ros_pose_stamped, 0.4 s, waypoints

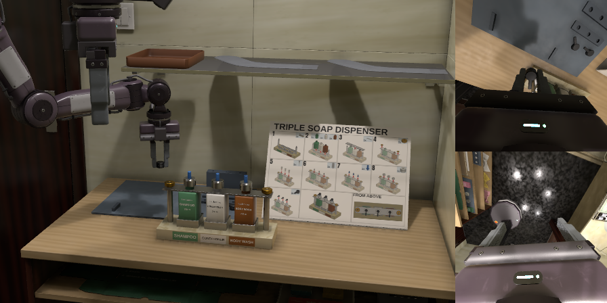R 389 -469 538, 0 0 -100, 0 -100 0, 110. L 512 436 176, 0 0 -100, 100 2 0, 23. Base. Camera 424 -1346 721, 15 95 -28, 99 -16 1
right_pose: {position: {x: 0.3891, y: -0.4695, z: 0.5382}, orientation: {x: -1.000, y: -0.001, z: 0.002, w: 0.001}}
right_gripper: {position: 0.1100}
left_pose: {position: {x: 0.5119, y: 0.4360, z: 0.1762}, orientation: {x: 0.699, y: 0.715, z: 0.000, w: 0.000}}
left_gripper: {position: 0.0231}
base: {forward: 0.0000, left: 0.0000, turn_left: 0.000}

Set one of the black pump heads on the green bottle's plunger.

right_pose: {position: {x: 0.3892, y: -0.4689, z: 0.5384}, orientation: {x: -1.000, y: -0.001, z: 0.001, w: 0.001}}
left_pose: {position: {x: 0.5551, y: 0.3514, z: 0.2013}, orientation: {x: 0.779, y: 0.627, z: -0.002, w: 0.004}}
left_gripper: {position: 0.0190}
base: {forward: 0.0008, left: -0.0003, turn_left: 0.000}
